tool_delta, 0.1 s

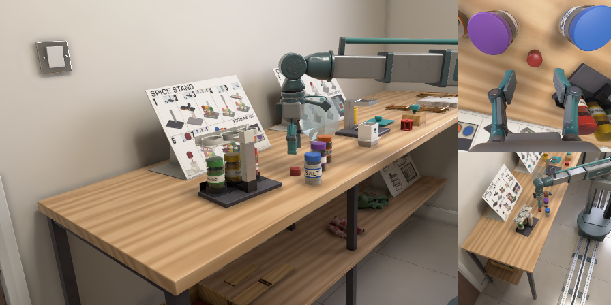R 165 306 1102, 0 100 0, -34 0 -94, 56. Base. Camera 391, -2 27 96, 100 7 0

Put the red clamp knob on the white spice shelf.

R500500516500500487500 B500500500
